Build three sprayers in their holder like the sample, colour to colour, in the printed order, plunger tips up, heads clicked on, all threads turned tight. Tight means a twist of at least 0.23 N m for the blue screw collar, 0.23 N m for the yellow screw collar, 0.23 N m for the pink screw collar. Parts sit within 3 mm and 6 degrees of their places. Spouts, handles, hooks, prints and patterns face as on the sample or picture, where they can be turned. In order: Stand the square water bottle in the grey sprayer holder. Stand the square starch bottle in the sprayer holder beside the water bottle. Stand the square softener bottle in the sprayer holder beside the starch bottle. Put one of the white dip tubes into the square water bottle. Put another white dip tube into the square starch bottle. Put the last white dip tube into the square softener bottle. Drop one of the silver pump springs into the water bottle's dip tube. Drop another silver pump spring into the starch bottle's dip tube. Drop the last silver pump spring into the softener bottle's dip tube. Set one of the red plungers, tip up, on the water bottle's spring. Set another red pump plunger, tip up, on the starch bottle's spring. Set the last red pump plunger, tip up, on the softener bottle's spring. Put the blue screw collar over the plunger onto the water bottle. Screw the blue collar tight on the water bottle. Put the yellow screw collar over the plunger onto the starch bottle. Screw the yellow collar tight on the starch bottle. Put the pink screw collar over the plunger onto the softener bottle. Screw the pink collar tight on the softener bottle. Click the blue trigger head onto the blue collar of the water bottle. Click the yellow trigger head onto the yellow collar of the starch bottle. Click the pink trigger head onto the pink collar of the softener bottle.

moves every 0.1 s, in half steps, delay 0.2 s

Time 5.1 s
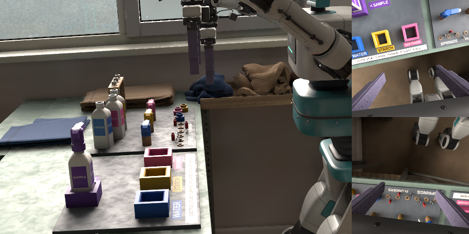C516 R520600723500600500492500400128e561544786 L506575643500600500508500600128e541519577

hold
R500494500 L500494500
R500480500e500482500 L500480500e500482500
R500464500e500464500 L500464500e500464500
R500454500e500456500 L500454500e500456500
R500450500e501456498 L500450500e501456503
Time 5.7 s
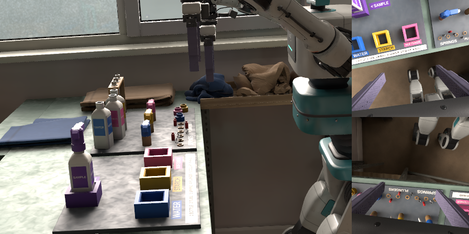C516 R520597723500600500492500400128e561542786 L506571643500600500508500600128e541518577

R500456500e501458498 L500456500e501458503
R500464500e500462500 L500464500e500462500
R500476500e499466502 L500476500e497466497
R500490500 L500490500e497480497
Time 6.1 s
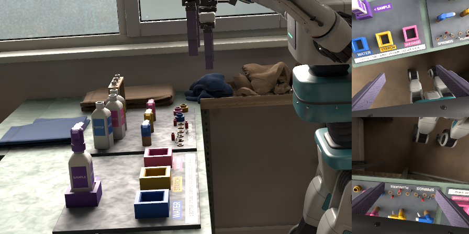C516 R520587723500600500492500400128e561532785 L506561642500600500508500600128e541508578

hold
hold
hold
hold
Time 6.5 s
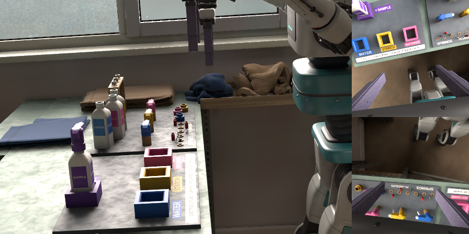C516 R520585723500600500492500400128e561528786 L506559642500600500508500600128e541504577

B499500502
B495500511
B487500526
R501498496 B480499542
B474499554
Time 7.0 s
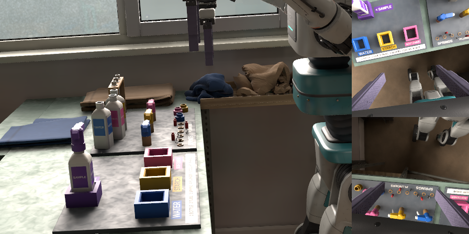C516 R520585722500600500493500400128e560528785 L507559641500600500507500600128e543504576

L503498497 B469498563
R500500500 B467498567
B467498568
B469498564
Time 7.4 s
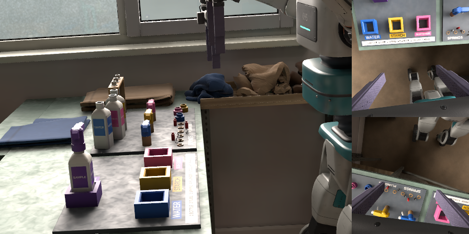C516 R523585706500600500509500400128e553528775 L523559624500600500491500600128e569504566

B473498556
B479499544
B487500529
L496502501 B495500513
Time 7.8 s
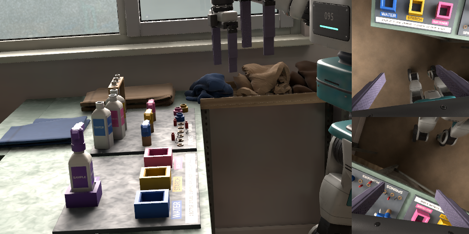C516 R531584688500600500528500404128e546528761 L547559608500600500472500596128e603504559

R497502503 L495502502 B505500507
R497502503 B518500512
B532500522
R496502494 B544501532
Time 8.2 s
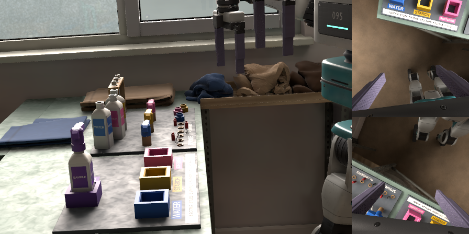C516 R533584683500600500534500406128e544528756 L553559604500600500466500594128e612504558

B553502539
R499500497 L499502497 B558503543
B559503544
L501500498 B556502542
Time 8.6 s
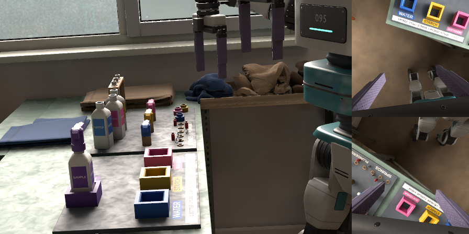C516 R515585666500600500542500409128e520528741 L543559589500600500458500591128e605504549

B549501536
B539501529
B527501520
B513501510
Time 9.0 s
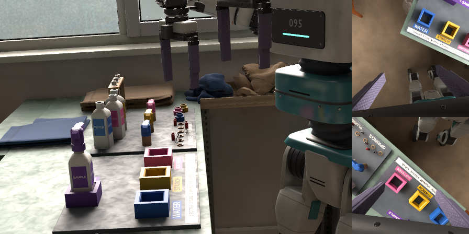C516 R495585643500600500552500415128e489528715 L532559569500600500448500585128e598504536

R503498503
L502498505
hold
hold
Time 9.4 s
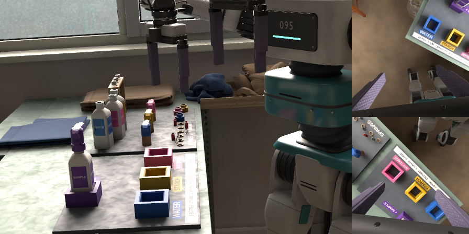C516 R487585631500600500556500417128e480528706 L527559560500600500443500582128e596504531

hold
hold
hold
hold
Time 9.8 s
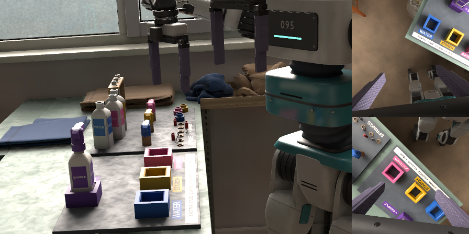C516 R488584632500600500556500417128e480528706 L528559561500600500444500583128e596504532

R490502511500500500460 L510504497
R476504525500502500460 L525510496
R458506546500502500460 L545520493
R442508564500502500500 L562528488
R435510574500504500460 L571530487
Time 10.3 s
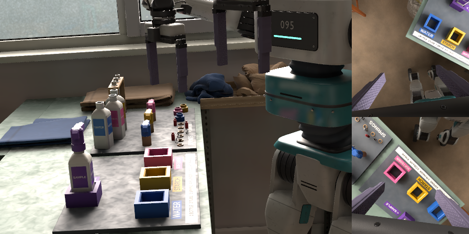C516 R485585635500600500556500417128e481529709 L530560560500600500444500583128e598504530

R432510575500504500460 L568528489
R429510576502502501463 L552522491
R429510576502502501500e523514549 L532514495e528506493
R429510576501504503500 L514506497
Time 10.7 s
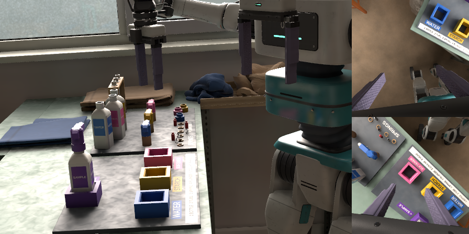C516 R472587650501600499554499416063e485535723 L545566558499600500444500583128e611509524

R429510576501504503500 L504502499
R431510577
R430510575502502501500
R430510575502504501500
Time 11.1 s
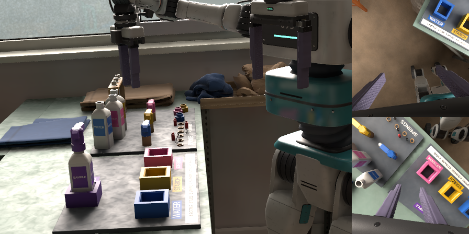C516 R456589667500600499552499415047e490539733 L549568557500600500444500583128e616510523

R429510576
R430514575499504502500
R433522571
R446536559501502503500e503500503
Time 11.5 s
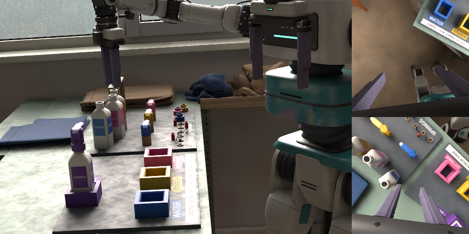C516 R441591684501600500550499414047e492542736 L549568557500600500444500583128e615510523

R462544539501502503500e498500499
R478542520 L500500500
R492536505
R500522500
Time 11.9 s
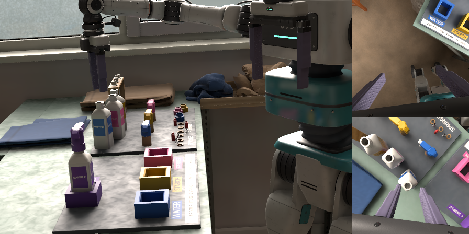C516 R430599698501600499549499413047e492543737 L549568557500600500444500583128e615510523

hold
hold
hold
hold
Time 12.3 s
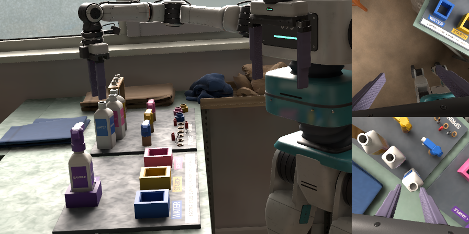C516 R429604698500600500549500413047e493544738 L549568557500600500444500583128e615510523

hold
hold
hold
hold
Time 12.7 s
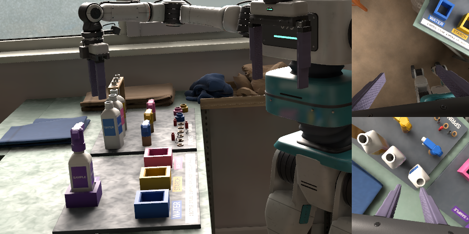C516 R429604698500600500548500413047e493544738 L549568557500600500444500583128e615510523

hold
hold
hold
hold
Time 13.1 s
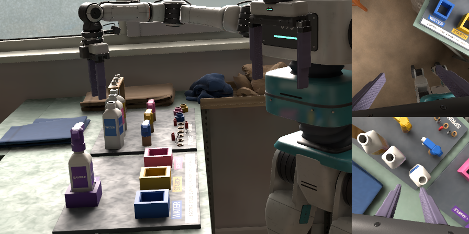C516 R429604698500600500548500413047e493544738 L549568557500600500444500583128e615510523

hold
R517500495500502500500
R534500489500504500500
R541500487500504500500
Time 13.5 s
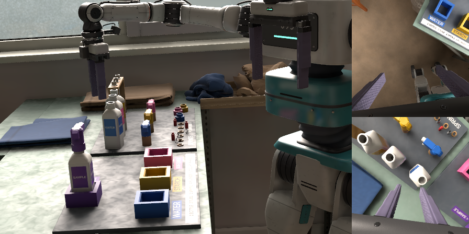C516 R429604698500600500548500412047e493544738 L549568557500600500444500583128e615510523

R539500487501504498500
R524500492
hold
hold
